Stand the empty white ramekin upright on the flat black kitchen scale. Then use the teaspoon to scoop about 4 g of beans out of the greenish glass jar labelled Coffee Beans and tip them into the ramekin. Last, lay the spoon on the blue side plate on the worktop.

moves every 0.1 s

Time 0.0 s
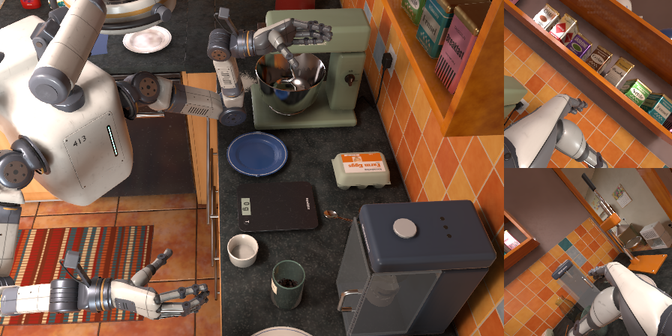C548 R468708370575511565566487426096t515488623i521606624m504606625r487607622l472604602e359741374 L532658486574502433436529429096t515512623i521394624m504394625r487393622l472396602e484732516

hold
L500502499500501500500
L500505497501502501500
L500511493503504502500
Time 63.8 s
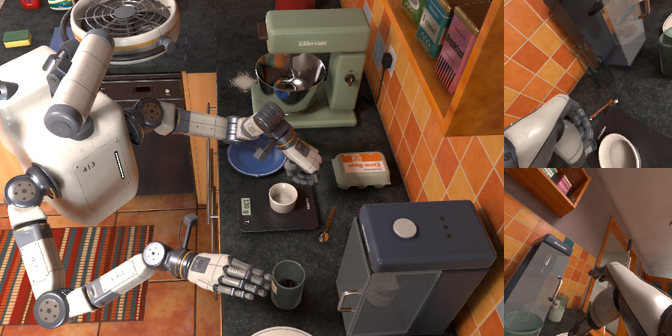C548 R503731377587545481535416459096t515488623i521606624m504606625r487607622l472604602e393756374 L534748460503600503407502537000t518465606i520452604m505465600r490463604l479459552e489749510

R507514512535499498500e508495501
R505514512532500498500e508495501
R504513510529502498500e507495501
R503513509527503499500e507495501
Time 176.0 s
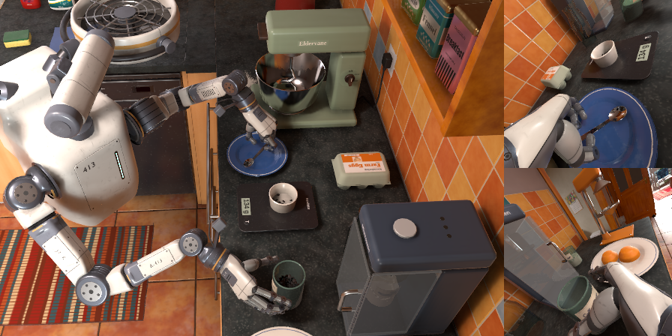C548 R516755392591537518520500402096t515488623i521606624m504606626r487607622l472604602e408765393 L506769515500600500417500557016t517475607i517431607m506457575r490460566l479461559e437757554

R478478495 L494473499e512493502
R474474494 L491468498e514492502
R471472494 L489467498e511485505
R472472495 L488469498e507480508
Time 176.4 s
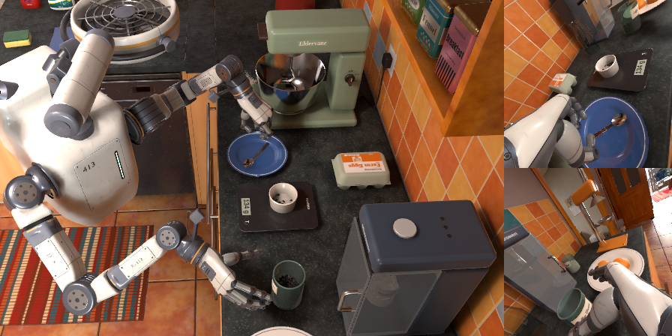C548 R506745390591538518519500402096t515488623i521606624m504606626r487607622l472604602e403763386 L503757514501600500417500556016t517475607i517431607m506457575r490460566l479461559e442753555

R475476495 L489473498500500501500e506481508
R482483496 L493481499e504484506
R488489498 L497488499e501489505
R494495499 L499495499
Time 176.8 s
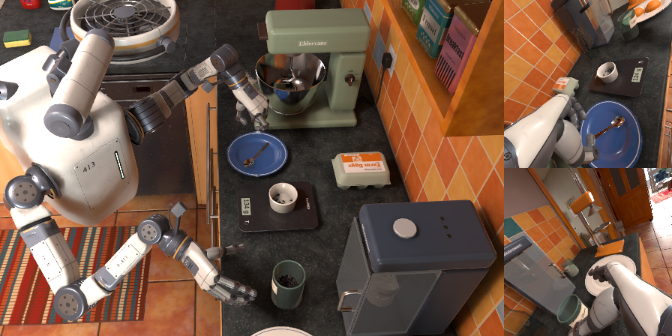C548 R497737388591538518520500402096t515488623i521606624m504606626r487607622l472604602e400762382 L499747513500600500417500556016t517475607i517431607m506457575r490460566l478461559e443746558

hold
hold
L500500501
hold
L500500500
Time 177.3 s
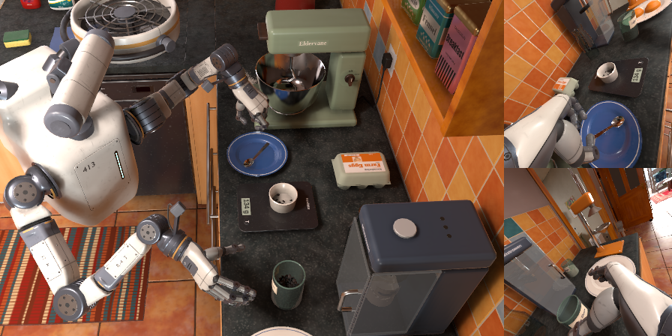C548 R497737388591538518520500402096t515488623i521606624m504606626r487607622l472604602e399762382 L499747513500600500417500556016t517475607i517431607m506457575r490460566l478461559e444745558

hold
hold
hold
hold
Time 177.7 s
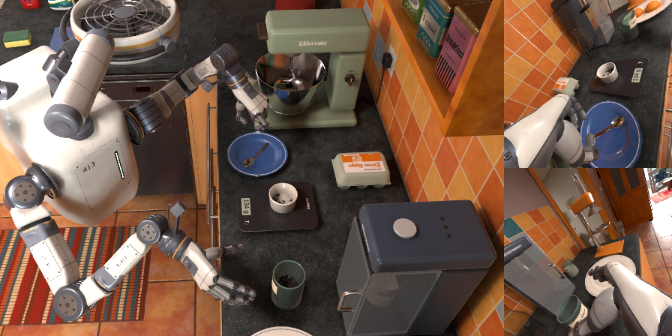C548 R497737388591538518520500402096t515488623i521606624m504606626r487607622l472604602e399762382 L499747513500600500417500556016t517475607i517431607m506457575r490460566l478461559e444745558

hold
hold
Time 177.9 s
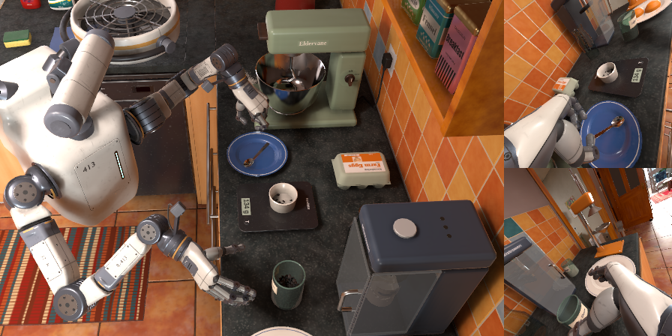C548 R497737388591538518520500402096t515488623i521606624m504606626r487607622l472604602e399762382 L499747513500600500417500556016t517475607i517431607m506457575r490460566l478461559e444745558

hold
hold
hold
hold
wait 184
done
